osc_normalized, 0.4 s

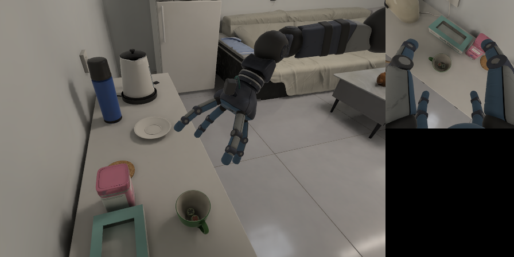R 127 -395 209, 47 -51 -72, -88 -30 -37, 150, tips 0 -86 147, 86 0 147, 0 86 147, -86 0 147. Base. Camera 474 -435 522, -79 0 -61, -1 100 1

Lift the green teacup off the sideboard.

[0.000, 0.000, -0.184, 0.000, 0.000, 0.000, -1.00, 0.000, 0.000, 0.000, 0.000, 0.000, 0.000, 0.000, 0.000, 0.000, 0.000, 0.000, 0.000, 0.000, 0.000, 0.000]
